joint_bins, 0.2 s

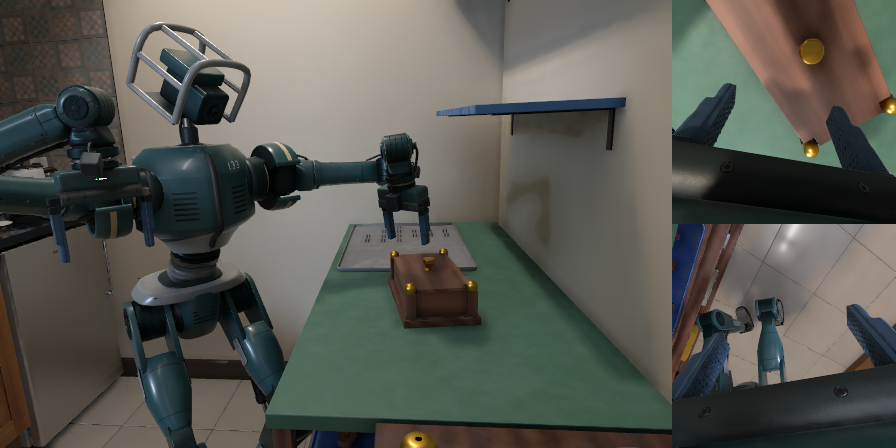R joints 115 62 -86 113 -68 109 -125, 372 -273 270, 0 0 -100, 0 -100 0, 110. L joints 84 67 -69 112 87 -113 -39, 405 351 172, -2 17 -99, 99 14 1, 85. Torso joints 309. Base. Camera 1141 -403 443, -78 58 -22, 60 79 -5

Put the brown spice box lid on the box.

130 128 127 127 129 128 128 255 159 117 97 142 146 134 159 244 126 128 128 128
